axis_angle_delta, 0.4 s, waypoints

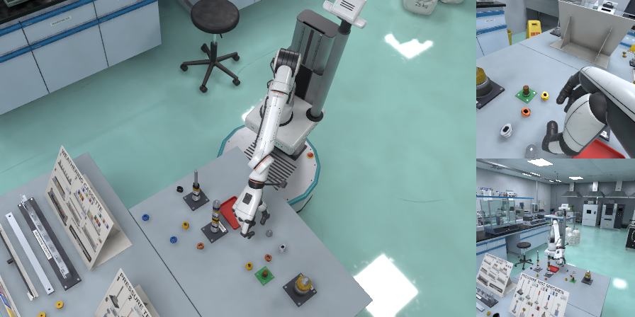R 677 321 113, 2 41 -91, 100 -6 -1, 26, tips 24 34 155, 24 100 157, 9 62 105, -14 57 94, -30 55 85. Base. Camera 1403 615 1805, -47 -28 -84, -61 79 8

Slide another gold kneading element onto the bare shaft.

position: 11.0 3.0 -6.0; rotation: 0.17 -0.04 0.99 6.4; gripper: 2.5; thumb: 0.0 0.0 0.0; middle: 0.0 0.0 0.0; ring: 0.0 0.0 -0.1; little: 0.1 0.0 0.0
